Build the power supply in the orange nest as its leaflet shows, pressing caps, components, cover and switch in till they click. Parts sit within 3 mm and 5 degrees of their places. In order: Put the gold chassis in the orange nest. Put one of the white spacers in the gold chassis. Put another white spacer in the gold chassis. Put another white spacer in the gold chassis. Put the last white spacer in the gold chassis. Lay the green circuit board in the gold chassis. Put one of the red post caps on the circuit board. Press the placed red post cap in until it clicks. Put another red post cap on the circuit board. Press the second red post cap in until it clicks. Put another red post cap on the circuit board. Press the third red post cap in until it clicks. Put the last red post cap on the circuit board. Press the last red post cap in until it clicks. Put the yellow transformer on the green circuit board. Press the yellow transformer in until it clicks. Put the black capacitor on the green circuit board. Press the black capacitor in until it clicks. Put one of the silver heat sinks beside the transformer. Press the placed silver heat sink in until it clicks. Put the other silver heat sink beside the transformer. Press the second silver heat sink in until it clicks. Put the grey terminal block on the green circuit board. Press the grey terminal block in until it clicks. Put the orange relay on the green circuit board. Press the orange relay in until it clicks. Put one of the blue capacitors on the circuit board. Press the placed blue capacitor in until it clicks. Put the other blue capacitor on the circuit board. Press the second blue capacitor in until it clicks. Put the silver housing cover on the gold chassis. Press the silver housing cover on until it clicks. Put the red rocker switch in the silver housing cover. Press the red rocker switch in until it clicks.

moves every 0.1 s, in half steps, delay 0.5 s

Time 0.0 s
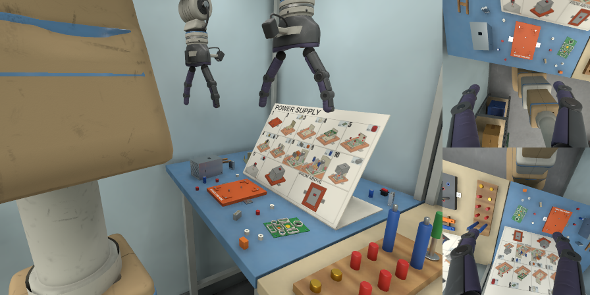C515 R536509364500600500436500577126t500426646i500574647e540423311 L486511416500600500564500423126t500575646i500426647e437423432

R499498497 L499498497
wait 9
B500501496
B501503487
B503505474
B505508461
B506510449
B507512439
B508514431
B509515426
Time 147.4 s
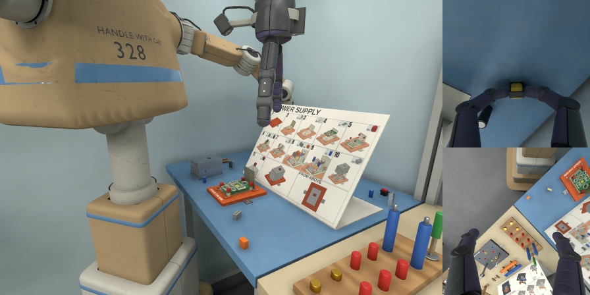C515 R521509338500600500533500594126t500426646i500574647e477423307 L570584505501600500549500587021t500520630i500483630e526478499

hold
L496490498
L496480498
L496468498500498500500
L497452497500494500500
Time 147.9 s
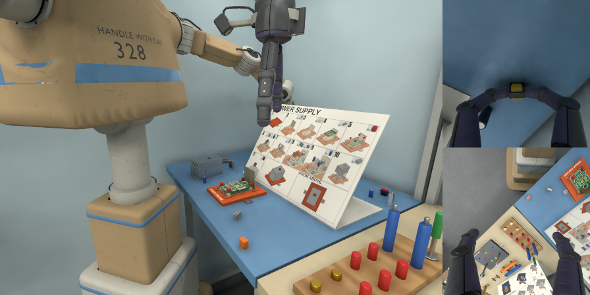C515 R521509338500600500533500594126t500426646i500574647e477423307 L570584505501600500549500587019t500519629i500484630e526479499

L500424494500488500500
L505398489500482500500
L509386484500476500500
L510386480499472502500
L512382470499470502500e508446490
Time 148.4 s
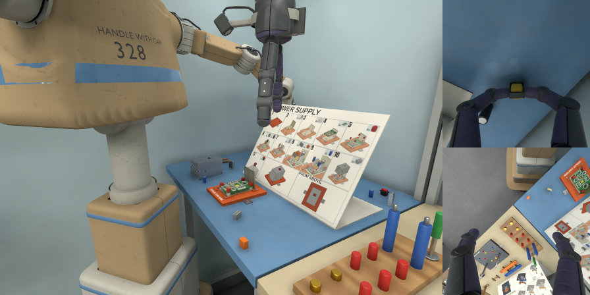C515 R521509338500600500533500594126t500426646i500574647e477423307 L571580505501600500548500588019t500519629i500484630e525474501

L508386464501468503500e511446483
L503388456501466503500e510446482
L495394450499466502500e509442478
L486396440500466500500e501432481
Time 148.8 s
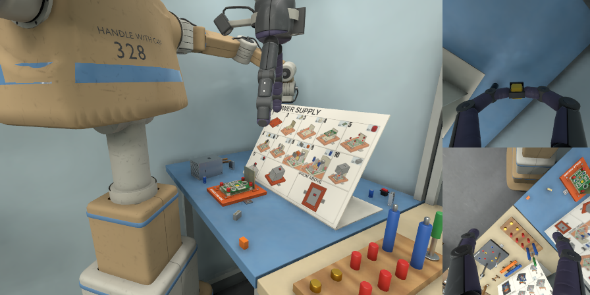C515 R521509338500600500533500594126t500426646i500574647e477423307 L573560502501600500535499594019t500519629i500484630e523463506

L476406433500466500500e500436480
L463416424499464502500e495438481
L452432419499466502500e493442482
L441450414499468502500e489448485
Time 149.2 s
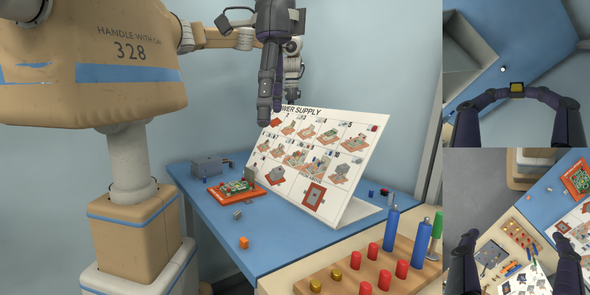C515 R521509338500600500533500594126t500426646i500574647e477423307 L575540496501600500516500599019t500519629i500484630e523454505

L429468411499468502500e491460485
L422490413499470502500e499480487
L417506413499474502500e508494486
L418522416497478501500e516500478
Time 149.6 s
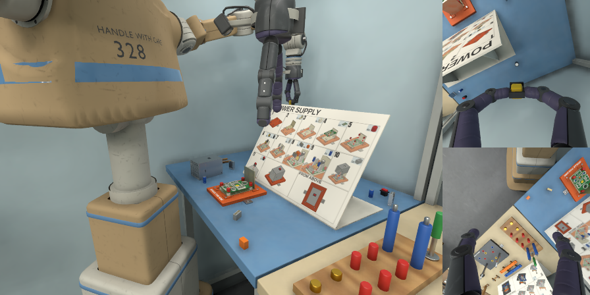C515 R521509338500600500533500594126t500426646i500574647e477422307 L569519481501600500487500599019t500519629i500484630e521437503

L419534418497482501500
L421544424497490503500
L423554426497496503500
L425564430
